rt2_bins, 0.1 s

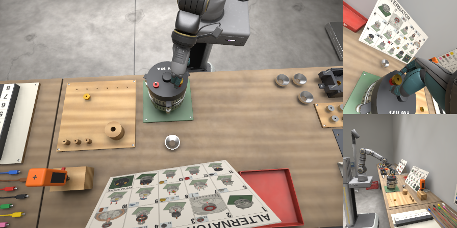R 489 -97 191, -2 0 -100, 96 -27 -2, 18, tips 12 18 104, 13 61 105, 6 37 60. Base. Camera 781 -99 674, -35 -2 -94, -9 100 1

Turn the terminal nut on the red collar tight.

0 128 128 128 128 128 155 197 128 128 128 128 128 128 128 128 128 128 128 128
